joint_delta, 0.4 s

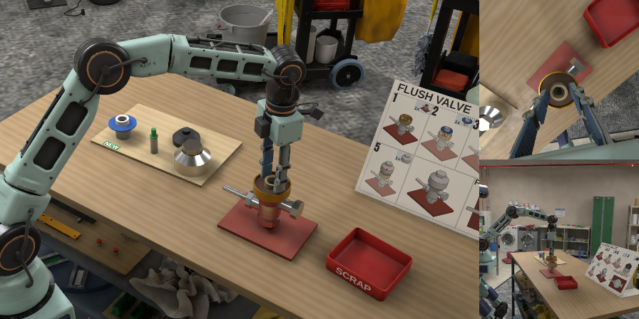R joints -8 38 -35 70 21 78 -13, 593 -126 161, 0 0 -100, -22 -97 0, 46. Torso joints 304. Base. Camera -177 -844 1038, 53 57 -62, 76 -65 5

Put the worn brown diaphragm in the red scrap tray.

R500500500500500499500480 B500500500
